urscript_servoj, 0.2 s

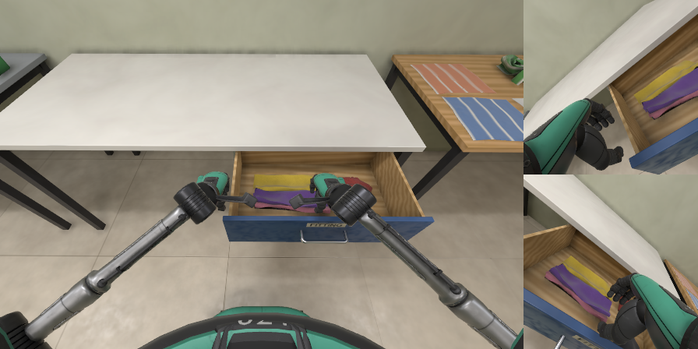R joints 3 35 -31 119 0 -66 46, 430 -156 820, 10 0 -100, 100 0 10, 46, tips 15 16 124, 21 78 125, 4 78 125, -12 78 122, -28 80 109. L joints 10 31 -40 116 -4 -70 50, 436 111 820, 11 0 -99, -99 0 -11, 44, tips 15 -18 124, 21 -76 125, 4 -77 125, -12 -77 122, -28 -79 110. Torso joints 311. Base. Head 0 49. Camera 101 1 1359, 61 0 -79, 0 -100 0
servoj([0.0568, 0.6137, -0.5472, 2.0797, 0.0077, -1.1515, 0.7958]) # right
rq_move(132) # right
set_thumb([0.015, 0.016, 0.124]) # right
set_index([0.021, 0.078, 0.125]) # right
set_middle([0.004, 0.078, 0.125]) # right
set_ring([-0.012, 0.078, 0.122]) # right
set_little([-0.028, 0.080, 0.109]) # right
servoj([0.1739, 0.5467, -0.6996, 2.0288, -0.0665, -1.2148, 0.8776]) # left
rq_move(138) # left
set_thumb([0.015, -0.018, 0.124]) # left
set_index([0.021, -0.076, 0.125]) # left
set_middle([0.004, -0.077, 0.125]) # left
set_ring([-0.012, -0.077, 0.122]) # left
set_little([-0.028, -0.079, 0.110]) # left
set_torso([0.311])
set_base([0.000, 0.000, 0.0000])
set_head([0.0010, 0.8497])

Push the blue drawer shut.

servoj([0.0575, 0.6155, -0.5442, 2.0750, 0.0150, -1.1467, 0.7940]) # right
set_middle([0.005, 0.078, 0.125]) # right
servoj([0.1814, 0.5386, -0.7035, 2.0198, -0.0675, -1.2187, 0.8746]) # left
rq_move(137) # left
set_index([0.021, -0.077, 0.126]) # left
set_ring([-0.013, -0.077, 0.122]) # left
set_base([-0.021, 0.018, -0.0032])
